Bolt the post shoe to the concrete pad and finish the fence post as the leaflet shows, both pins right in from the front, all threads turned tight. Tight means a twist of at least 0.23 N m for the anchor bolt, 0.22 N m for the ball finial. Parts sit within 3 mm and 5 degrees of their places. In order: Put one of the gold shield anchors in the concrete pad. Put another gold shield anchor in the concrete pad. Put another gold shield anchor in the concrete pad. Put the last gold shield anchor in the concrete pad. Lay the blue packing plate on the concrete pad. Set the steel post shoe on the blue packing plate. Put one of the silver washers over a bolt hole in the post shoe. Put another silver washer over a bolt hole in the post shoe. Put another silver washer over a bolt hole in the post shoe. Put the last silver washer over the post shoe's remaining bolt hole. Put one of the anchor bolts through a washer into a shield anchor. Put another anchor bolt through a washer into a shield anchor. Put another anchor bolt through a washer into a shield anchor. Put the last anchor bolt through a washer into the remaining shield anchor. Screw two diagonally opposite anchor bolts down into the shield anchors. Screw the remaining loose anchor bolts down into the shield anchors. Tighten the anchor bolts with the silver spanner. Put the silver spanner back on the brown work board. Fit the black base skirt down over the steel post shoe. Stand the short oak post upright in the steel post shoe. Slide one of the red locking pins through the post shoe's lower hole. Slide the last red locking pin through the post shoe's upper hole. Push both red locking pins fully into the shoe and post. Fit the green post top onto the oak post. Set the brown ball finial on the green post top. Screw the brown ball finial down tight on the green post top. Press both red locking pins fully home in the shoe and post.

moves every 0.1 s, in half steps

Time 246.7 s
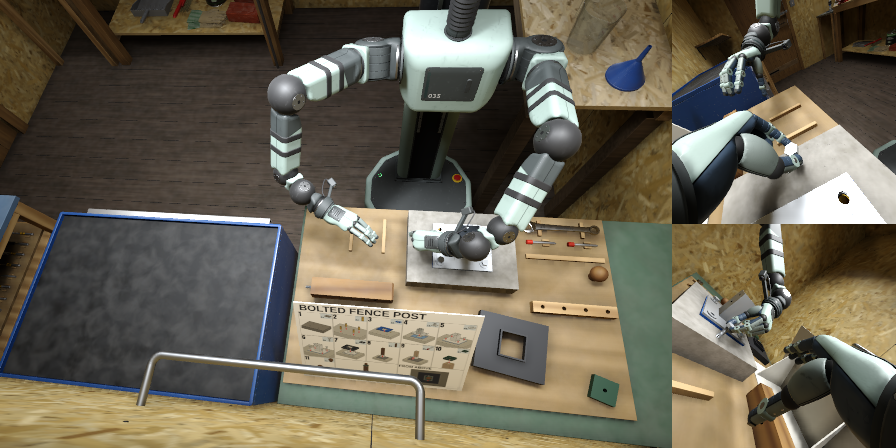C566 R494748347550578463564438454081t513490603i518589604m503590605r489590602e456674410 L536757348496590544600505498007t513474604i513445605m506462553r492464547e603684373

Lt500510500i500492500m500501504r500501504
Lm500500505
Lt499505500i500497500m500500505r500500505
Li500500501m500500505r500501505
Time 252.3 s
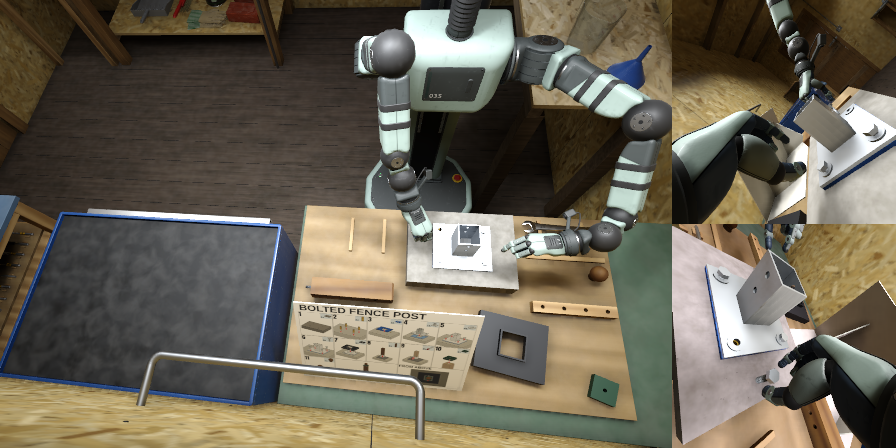C566 R536755349501600500546500411019t512517604i513561605m506537563r491533556e514646405 L590743330439579496579561505020t513483605i513438605m506463563r492466556e654686384

R499504502e497508495
hold
Rt500502500i499498500
Rt500505500i499495500
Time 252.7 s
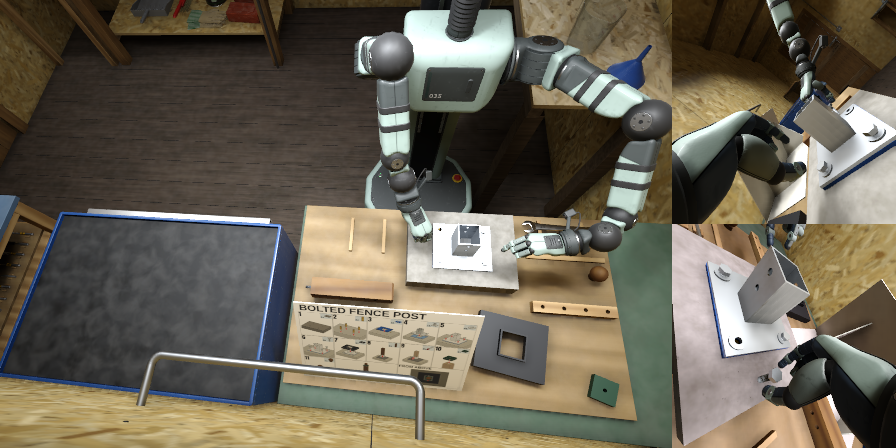C566 R536756349501600500546500411018t512518604i512560606m506537563r491533556e514647404 L590743330439579496579562505020t513483605i513438605m506463563r492466556e654686384

Ri500494500
Rt500504500i500494500
Rt500503500i501494500
Rt500503500i501494500
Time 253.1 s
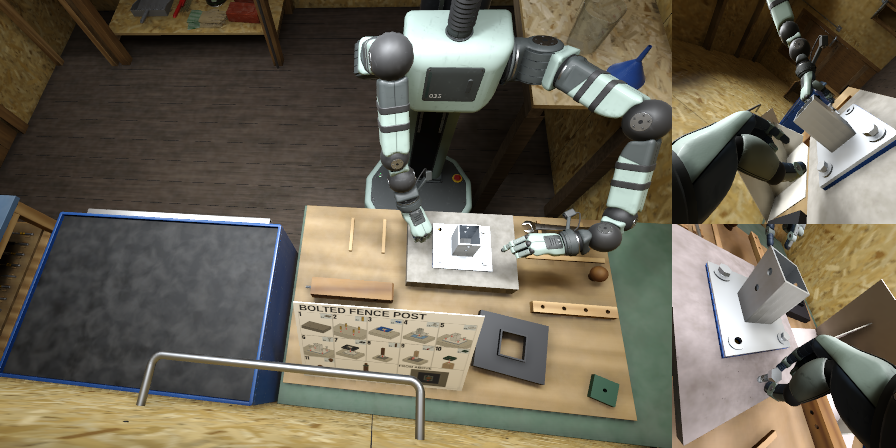C566 R536756349501600500546500411009t513523604i513553606m506537563r491533556e514647404 L590743330439579496579562505020t513483605i513438605m506463563r492466556e654686384

Rt500503500i501494500
Rt500504500i501494500
Rt500503499i500495498m500500499
Rt501509497i501490496m500500498r500501498
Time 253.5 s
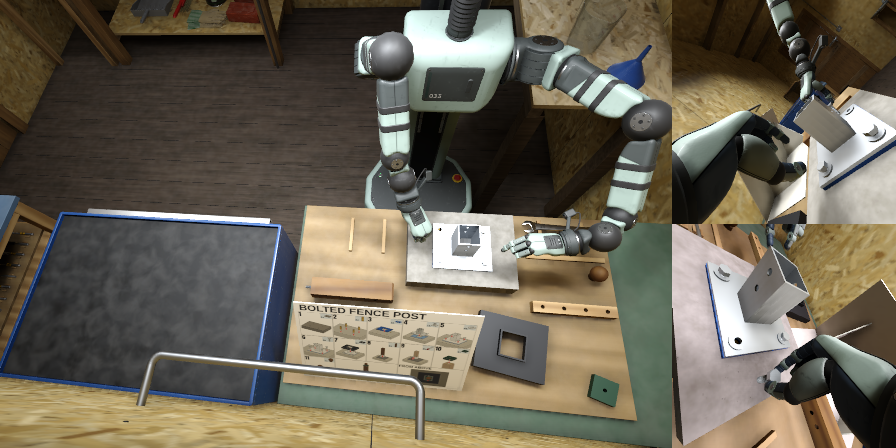C566 R536756349501600500546500411007t513523604i513550606m506537562r491534555e514647404 L590743330439579496579562505020t513483605i513438605m506463563r492466556e654686384

Rt501515495i502486494m500500497r500500497
Rt502516495i503486494
Ri503485494m500500497r500500498
Rr500500498
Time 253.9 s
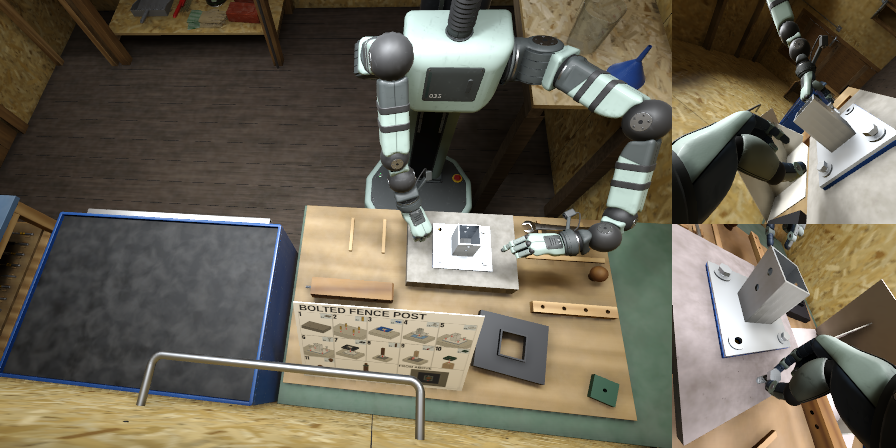C566 R536756349501600500546500411006t513525604i515549605m506537559r491534552e514647404 L590743330439579496579561505020t513483605i513438605m506463563r492466556e654687384

Rm500500497r500500498
Rr500500498
hold
R499496502m500500498r500501498
R499480502
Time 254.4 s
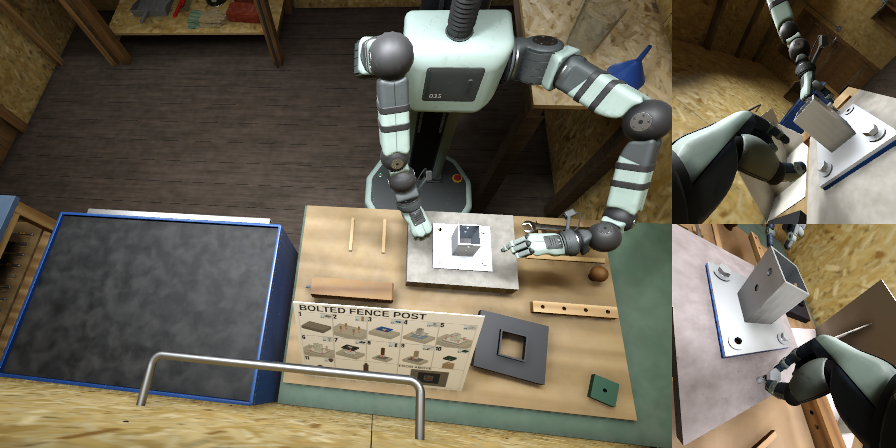C566 R536755349501600500546500411006t513525604i515549605m506537556r491534549e514647404 L590743330439579496579561505020t513483605i513438605m506463563r492466556e654686384

R499462502
R499452504m500500498r500501498
R500448506498502499500
R509454508494506498500
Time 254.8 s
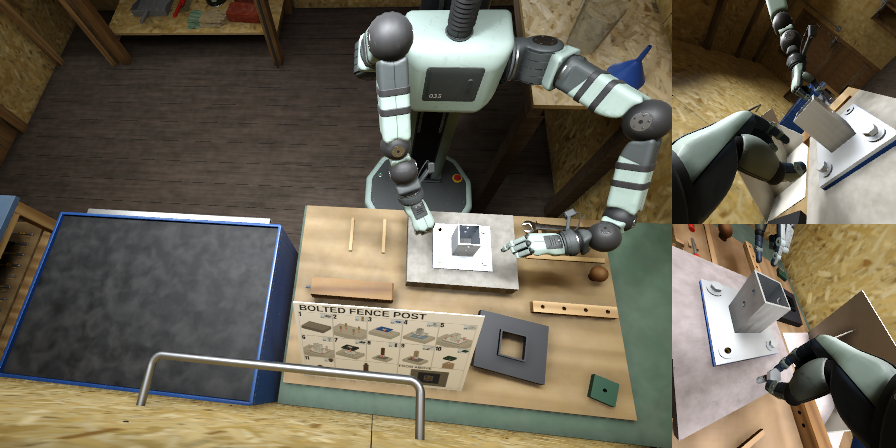C566 R536745349501600499545498411006t513525604i515549605m506537553r491535547e513641411 L590743330439579496579562505020t513483605i513438605m506463563r492466556e654686384

R521466515490510496500
R539484526485516495500e521488521
R551502533482518493500e520498507
R546512529482516493500t503516495m500501499r500501500e525508495
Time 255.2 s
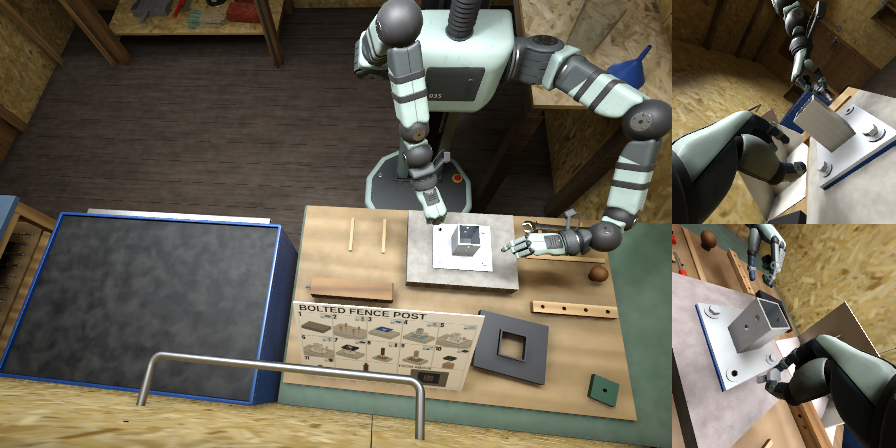C566 R546742354505599487534486407006t513525604i515549605m506537553r491536547e518638416 L591743330439579495579562505020t513483605i513438605m506463563r492466556e654687384

R533516520485514495500e526514485
R522522511491508498500e512520474
R513528503496504499500e498526466
R507528498498502499500e493528465
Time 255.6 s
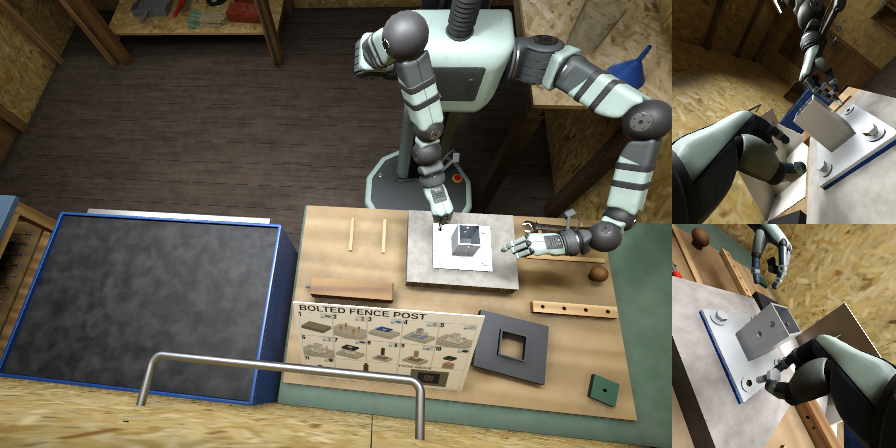C566 R551748355506598481528481406006t513525604i515549605m506538552r491536547e521642412 L590744330439579496579562505020t513483605i513438605m506463563r492466556e654687384

R504524498e494524471
R502512501
hold
hold
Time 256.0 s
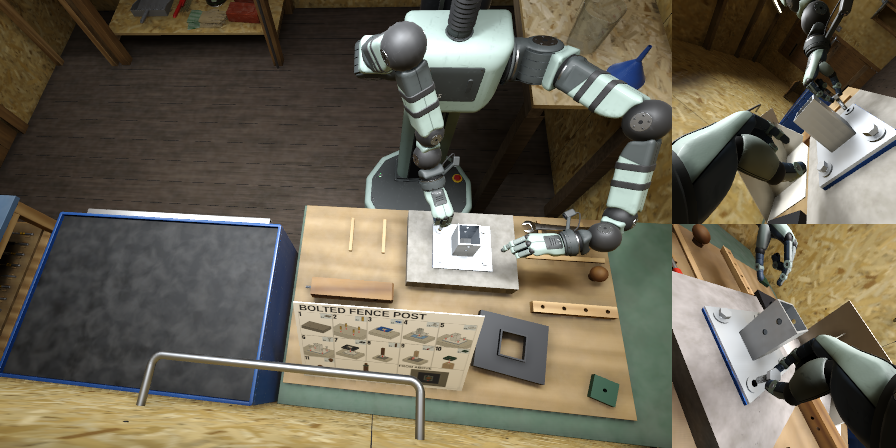C566 R551750355506598481528480406006t513525604i515549605m506538552r491536547e520645408 L590743330439579496579562505020t513483605i513438605m506463563r492466556e654686384

R499500502
hold
hold
Rt504516495
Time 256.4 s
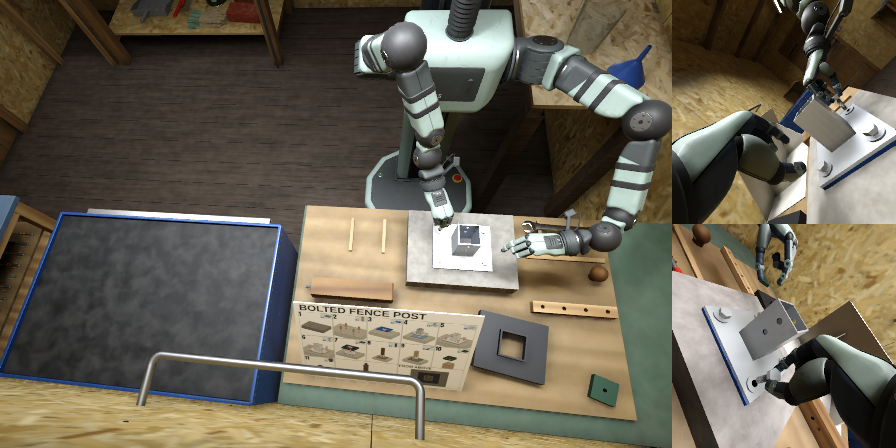C566 R551751354506598481528481406006t513525604i515549605m506538552r491536547e520645408 L590743330439579496579561505020t513483605i513438605m506463563r492466556e654687384

hold
hold
R497500503
R496502505498500499500
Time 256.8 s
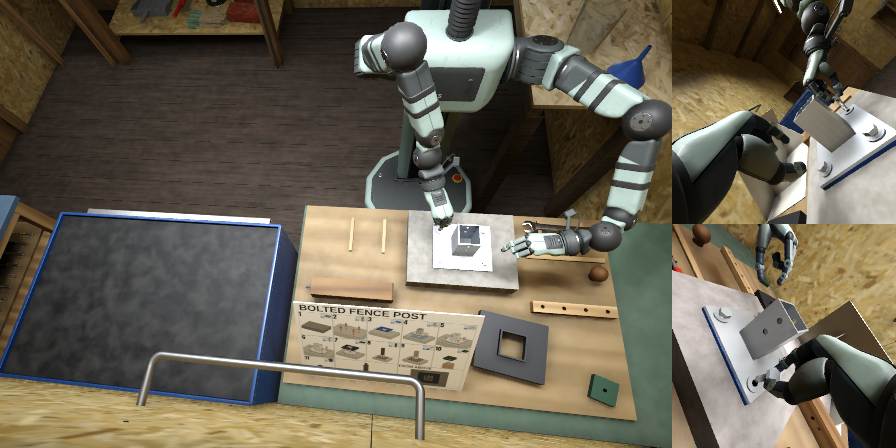C566 R551751355506598481528480406006t515525604i515549605m506538552r491536547e520645408 L590743330439579496579562505020t513483605i513438605m506463563r492466556e654686384

R496504505
R497504503
R497504503t501515495
R498502506
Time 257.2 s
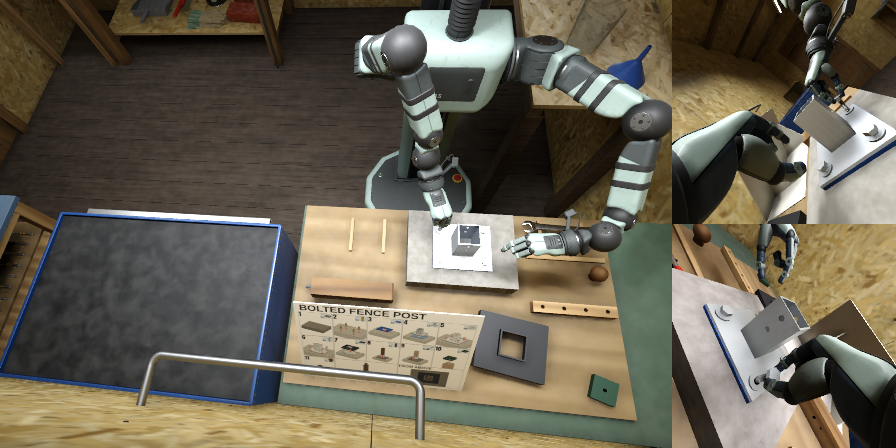C566 R551752355506598481528480406006t515525604i515549605m506538552r491536547e520646407 L590743330439579496579561505020t513483605i513438605m506463563r492466556e654686384

hold
R498498506
R500498500509500502500
R502498494517500504500
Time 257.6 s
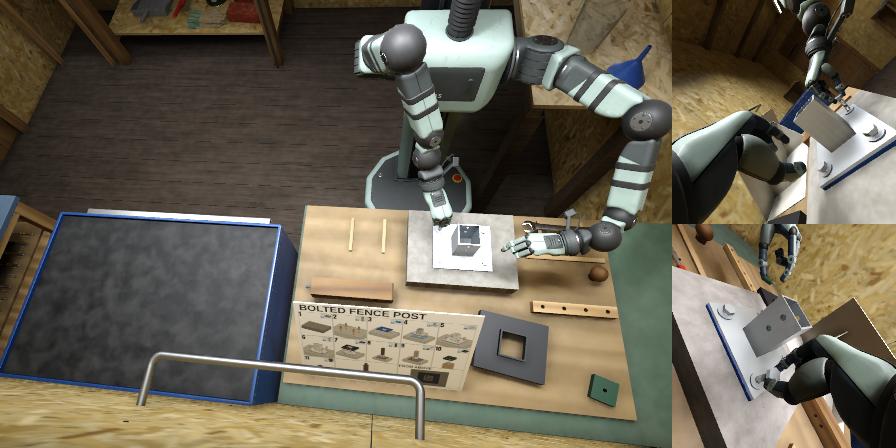C566 R551752355505599485528485405006t515525604i515549605m506538552r491536547e520645407 L590743330439579495579562505020t513483605i513438605m506463563r492466556e654686384

R501498493515500505500
R502500494
R500502497503500500500
R500504500t500515495
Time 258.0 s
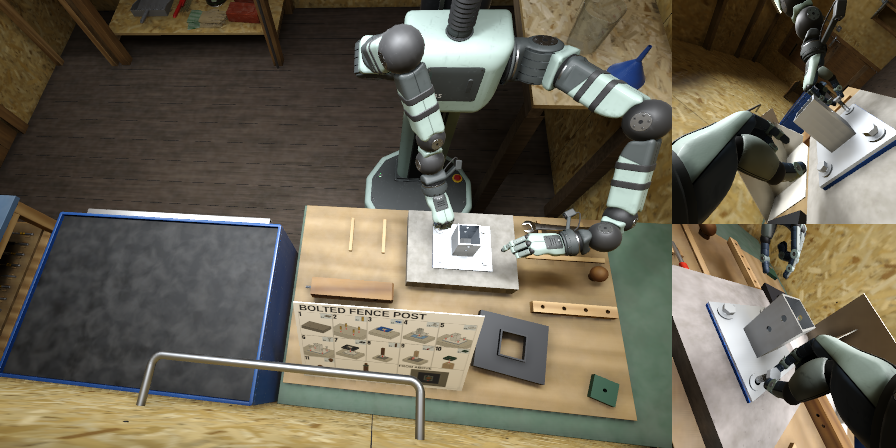C566 R551752354504600491528490405006t515525604i515549605m506538552r491536547e519645407 L590743330439579495579562505020t513483605i513438605m506463563r492466556e654686384

R499504502
hold
hold
hold
hold
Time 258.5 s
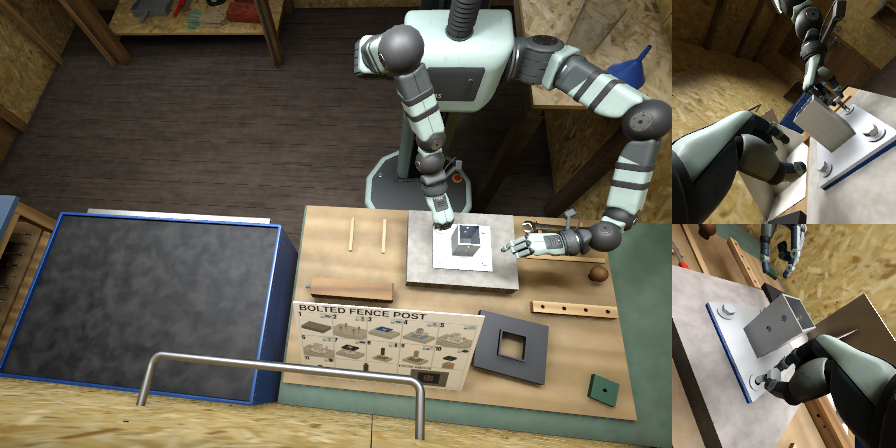C566 R551752354504600491528490405006t514525604i515549605m506538552r491536547e519645407 L590743330439579495579561505020t513483605i513438605m506463563r492466556e654687384

R497500503
R497494503
R499490502
R499488502
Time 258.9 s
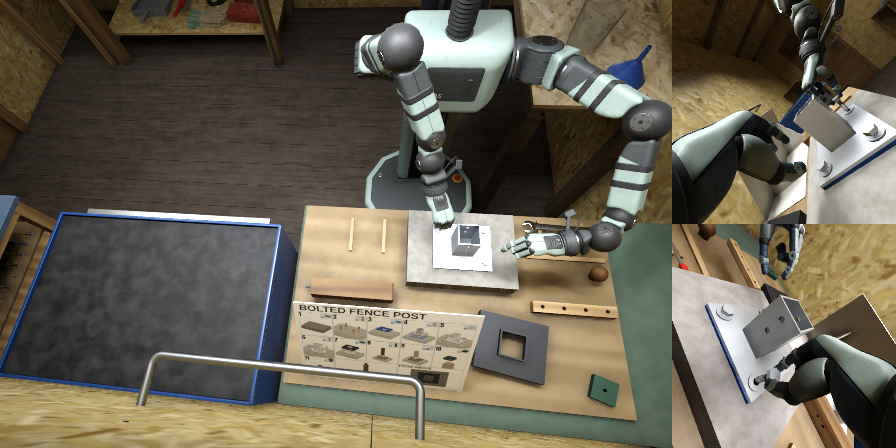C566 R551751354504600491528490405006t514525604i515549605m506538552r491536547e518645407 L590744330439579496579562505020t513483605i513438605m506463563r492466556e654687384

hold
hold
hold
hold
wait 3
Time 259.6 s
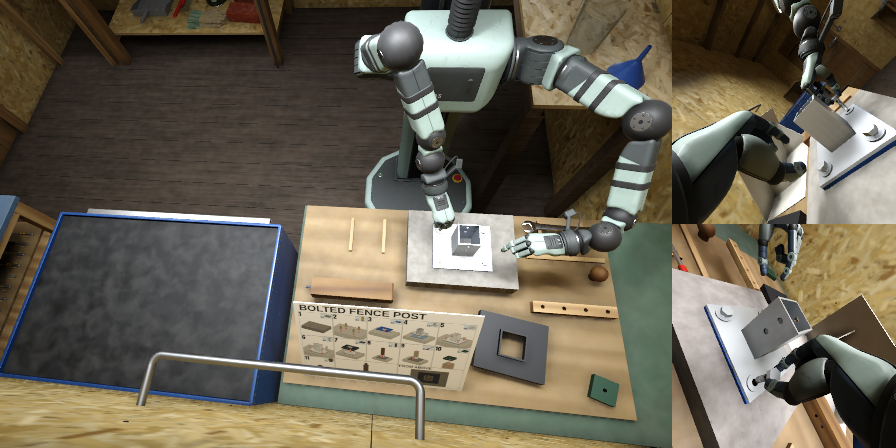C566 R551751354504600491528490405006t514525604i515549605m506538552r491536547e518644408 L590743330439579496579562505020t513483605i513438605m506463563r492466556e654686384

R494500500509498492500
R490502496517498483500
R488502495519498482500
R490502496517498483500
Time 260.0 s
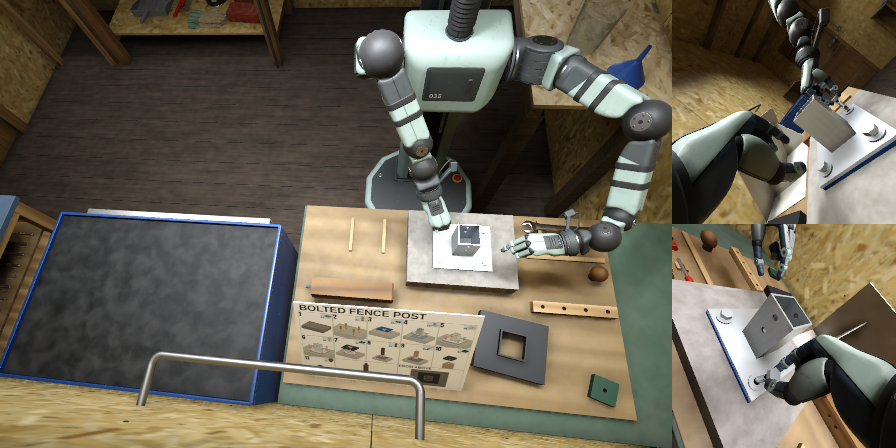C566 R550751353513599501529497404006t514525604i515549605m506538552r491536547e509646405 L590743330439579496579561505020t513483605i513438605m506463563r492466556e654686384

R496500499511500491500
hold
hold
hold
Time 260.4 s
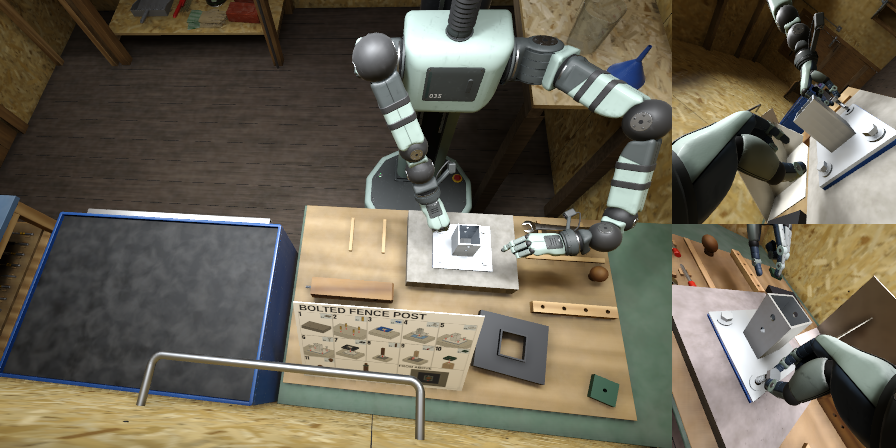C566 R550751353517598505529500404006t514525604i515549605m506538552r491536547e506647404 L591743330439579495579562505020t513483605i513438605m506463563r492466556e654686384

hold
hold
R497498503501500498500
hold
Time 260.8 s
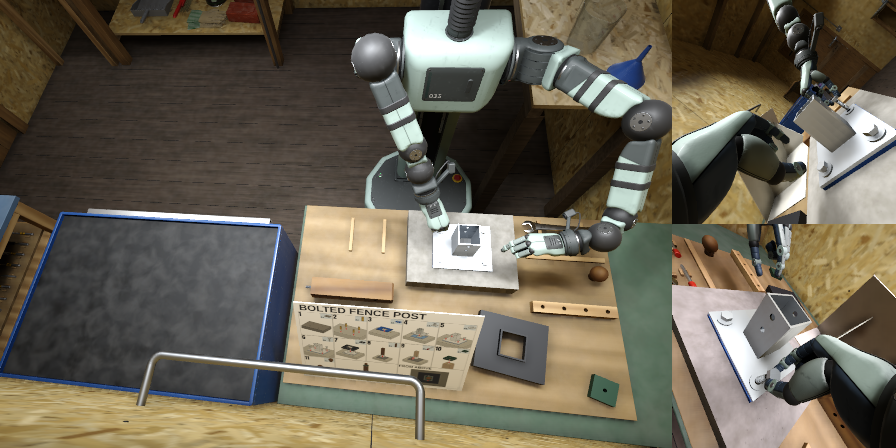C566 R550751353518598506529501404006t514525604i515549605m506538552r491536547e505647404 L590743330439579496579561505020t513483605i513438605m506463563r492466556e654686384

R499500502
R499504502
R496504502
hold
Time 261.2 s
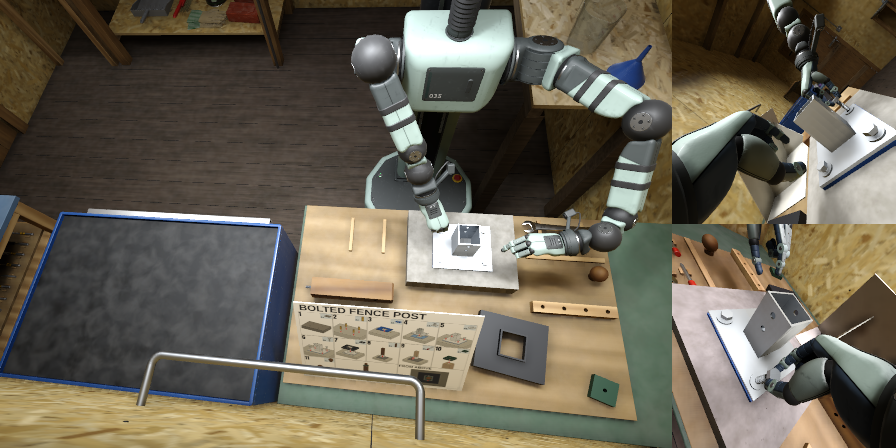C566 R550752352518598506529501404006t514525604i515549605m506538552r491536547e505647404 L590743330439579496579562505020t513483605i513438605m506463563r492466556e654686384

R494500500
hold
R500498503496500507500
R505498504494500516500
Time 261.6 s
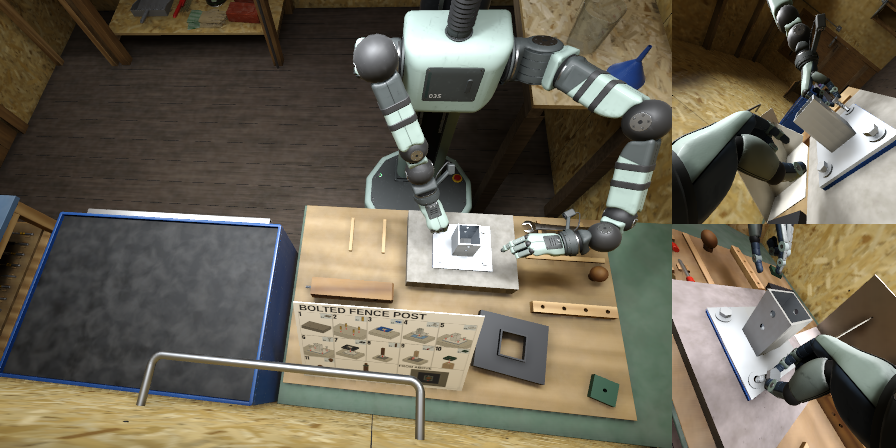C566 R549752352514599505529500404006t514525604i515549605m506538552r491536547e506647404 L590743330439579496579561505020t513483605i513438605m506463563r492466556e654686384

R506498505495500515500
R506500502498500509500
R502502501
R499504502
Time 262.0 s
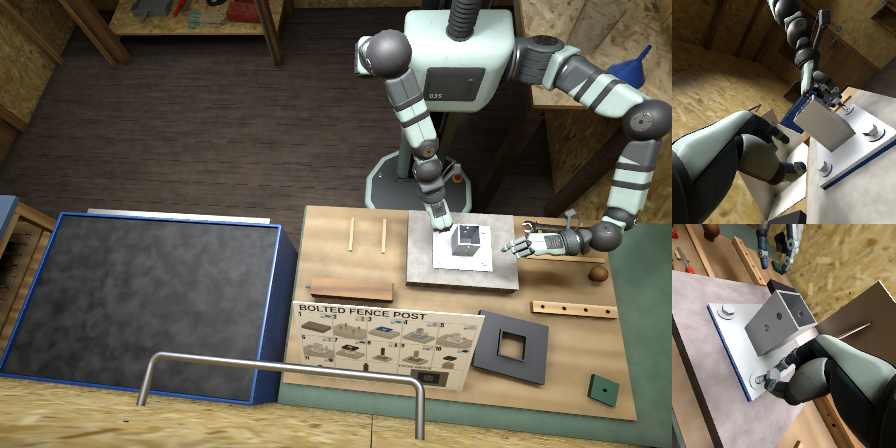C566 R551753352508600503529501404006t514525604i515549605m506538552r491536547e512646405 L590743330439579496579562505020t513483605i513438605m506463563r492466556e654686384

hold
R497500503
hold
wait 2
R499504502500500497500
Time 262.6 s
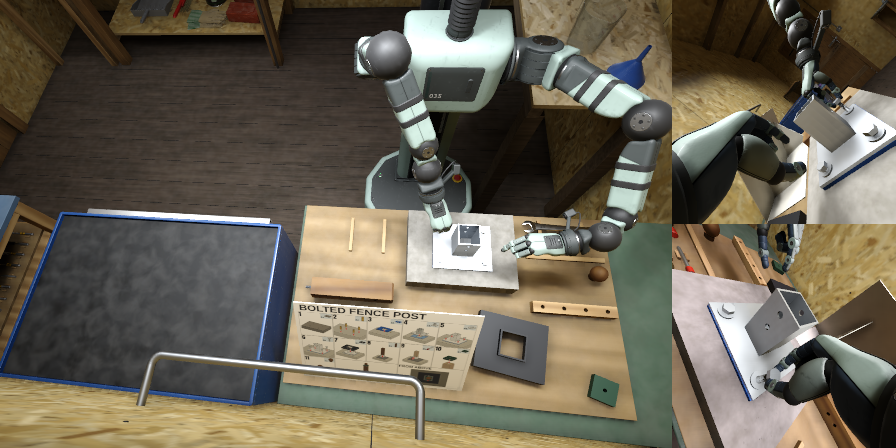C566 R550753353508600503529501404006t514525604i515549605m506538552r491536547e512646405 L590743330439579496579562505020t513483605i513438605m506463563r492466556e654686384

R497506503
R497506503
hold
R499500502
R496500502
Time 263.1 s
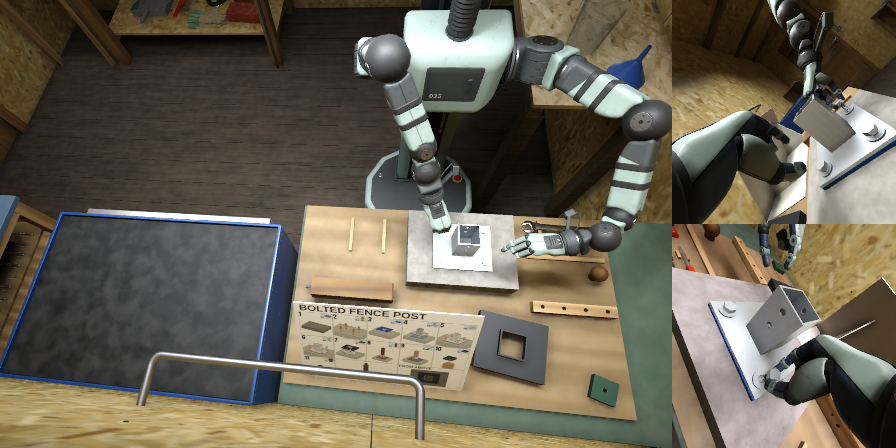C566 R550755353509600503529501404006t514525604i515549605m506538552r491536547e512647404 L590743330439579496579561505020t513483605i513438605m506463563r492466556e654686384

hold
R496500502
R499500502499500504500
R503498503496500510500
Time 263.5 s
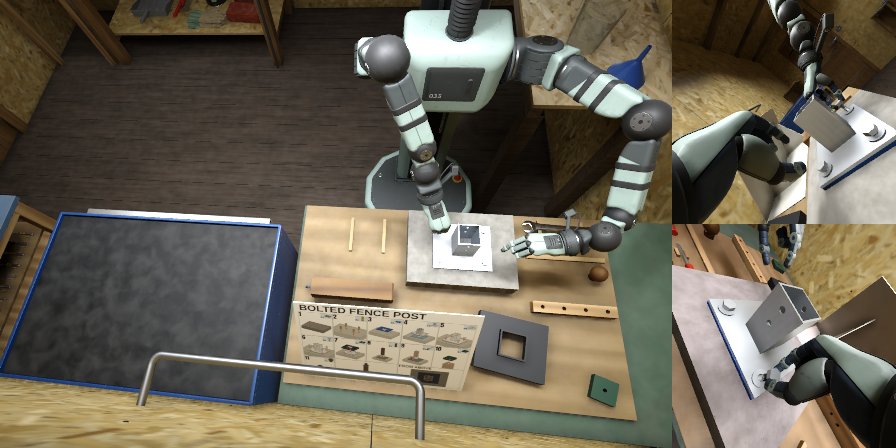C566 R550755352509600503529501404006t514525604i515549605m506538552r491536547e513648404 L590743330439579496579561505020t513483605i513438605m506463563r492466556e654686384

R506498505495500512500
R506498505495500512500
R503502503496500507500
R500504503
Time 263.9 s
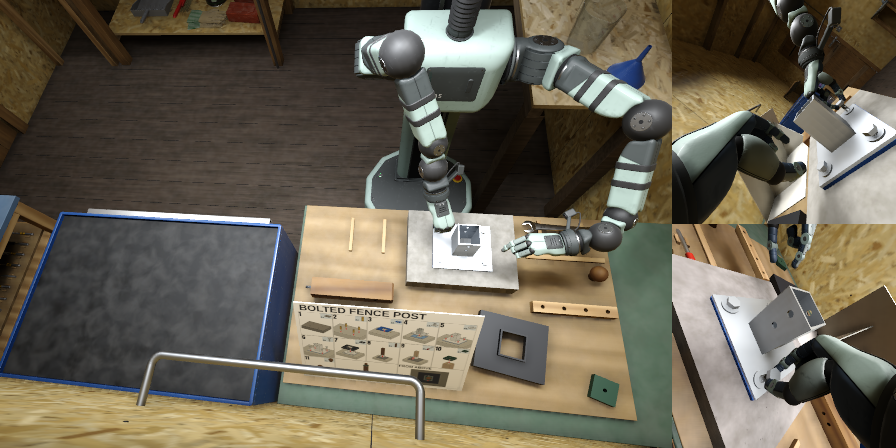C566 R551755353500600500529500404006t514525604i515549605m506538552r491536547e519647405 L591743330439579495579562505020t513483605i513438605m506463563r492466556e654686384

hold
hold
hold
hold
R499498502
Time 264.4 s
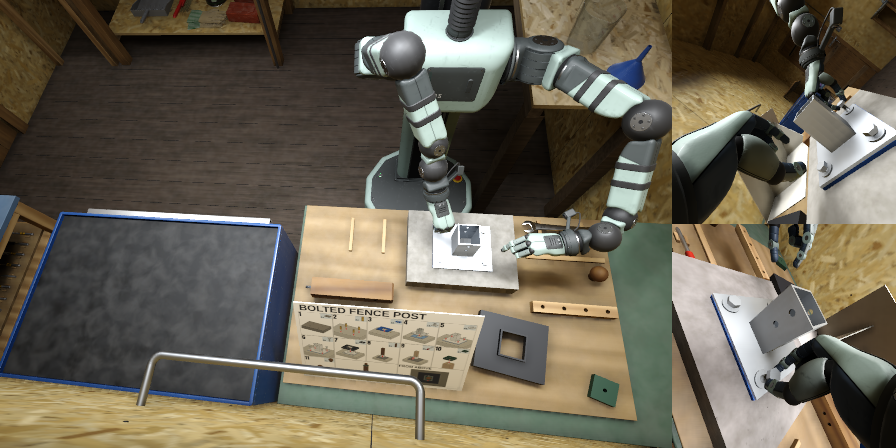C566 R551756353500600500529500404006t514525604i515549605m506538552r491536547e519647405 L590743330439579496579562505020t513483605i513438605m506463563r492466556e654686384

hold
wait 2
R497506503
R497514503
R499516502
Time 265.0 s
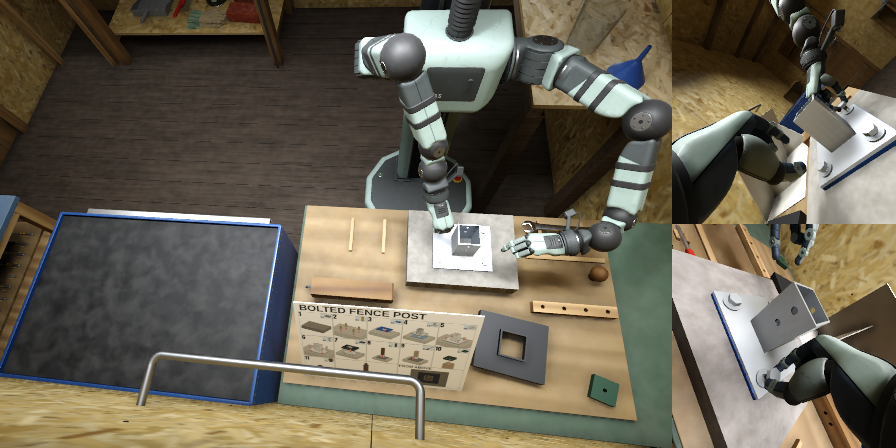C566 R551757353500600500529500404006t514525604i515549605m506538552r491536547e520648404 L590743330439579495579562505020t513483605i513438605m506463563r492466556e654686384

R499514502t501511497i501489496e493516483
R500508503500500500500t500504499i500496499e491512487
Rt500499500i500501500
hold
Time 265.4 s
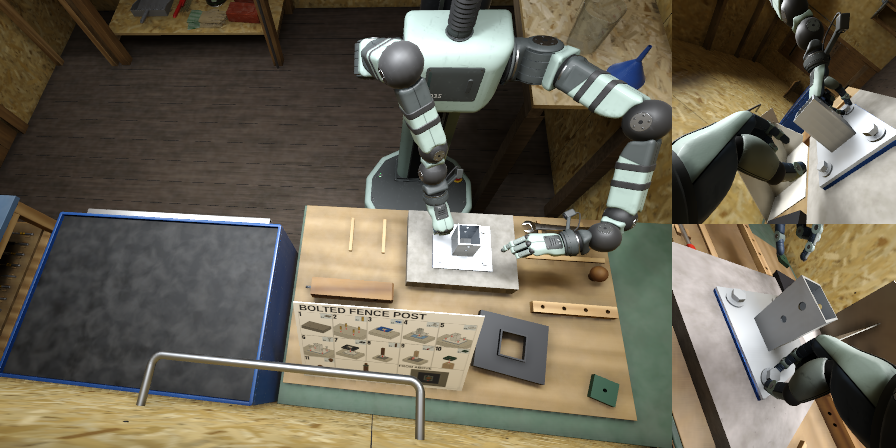C566 R551759353500600500529500404008t514524604i515551606m506538552r491536547e519650402 L590743330439579496579561505020t513483605i513438605m506463563r492466556e654686384

Rt500499500
Ri500500499
Rt500497500i500502500
Rt500495500i500508500m500499503r500499502
R497498503t499496500i499507500m500499506r500498505
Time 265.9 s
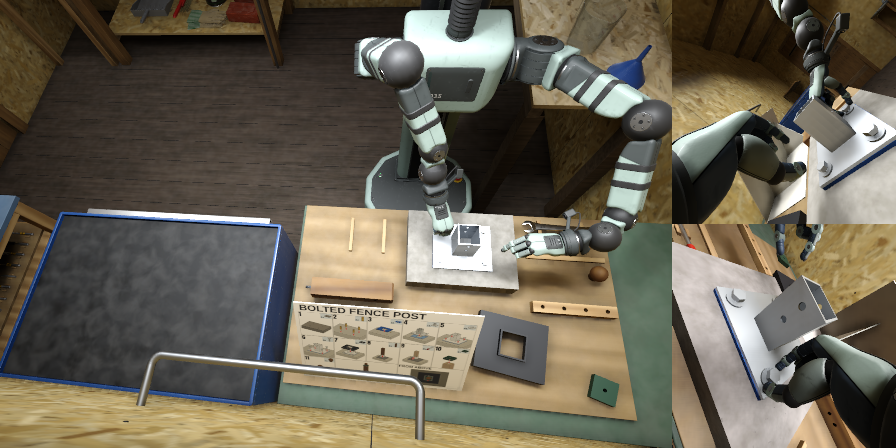C566 R551759353500600500529500404014t514520604i515556606m506537554r491536548e519650402 L590743330439579496579561505020t513483605i513438605m506463563r492466556e654686384

Rt499498500i498505500m500498506r500498506
Rt499501500m500500505r500499505
Ri499500500m500500504r500499503
Rr500500502
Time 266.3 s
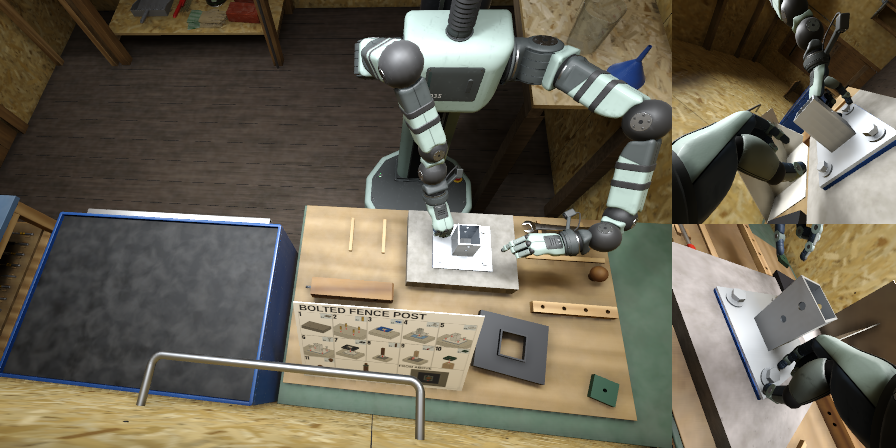C566 R551759353500600500529500404015t513520604i513559605m506536561r491534554e519650402 L590743330439579496579562505020t513483605i513438605m506463563r492466556e654686384

hold
Rm499500501
R497496503 L497498503501498498500t500498500i500501500
R495480506m500500501 L493500502505492494500
R491464511500504500500 L487502502506484490500t501493499i501507499m500500499r500500499
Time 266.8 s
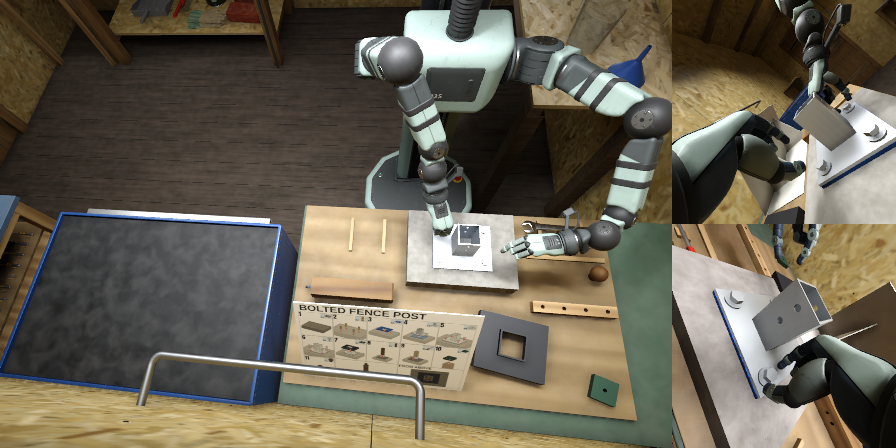C566 R551757353500600500528500404015t513520604i513559605m505536562r491534555e518649403 L590744329441581495580559510018t513481605i513439605m506463563r492466556e653685384

R492464509498516499500 L485504503509476484500t500498500i500503500m499500500r499500500e491450508
R496476505498528499500 L483506501511472481500t500495499i500504499r500500499e489450509
R504488498498534499500e521502503 L484508500511472481500t499501500i499499500r500500501e481452507
R508500497498532499500e515516489 L486510498511472481500
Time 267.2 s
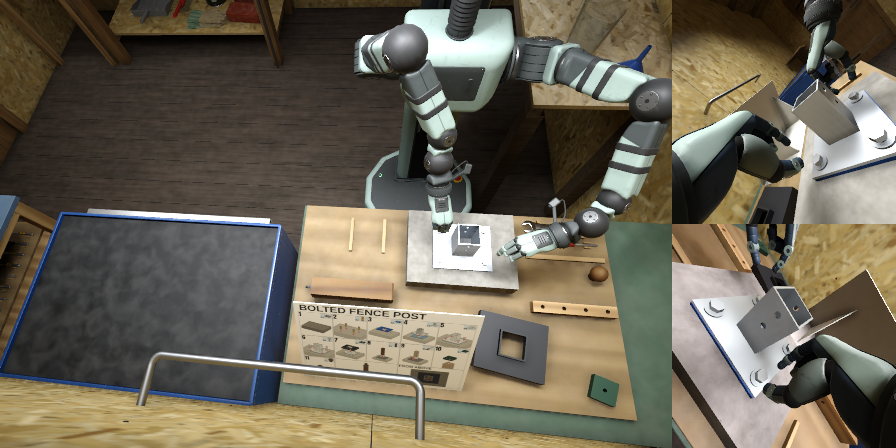C566 R551752354501600500508499400015t513520604i513559605m505536562r491534555e521646407 L587746329454588491583546531012t513478604i513443605m505463562r492466555e651673386

R505512497498524499500e511522481 L483510498510472479500
R500520500498516499500e510524479 L482508500510472479500
R499514502e505516485 L482506500511472481500
L482506500511470481500
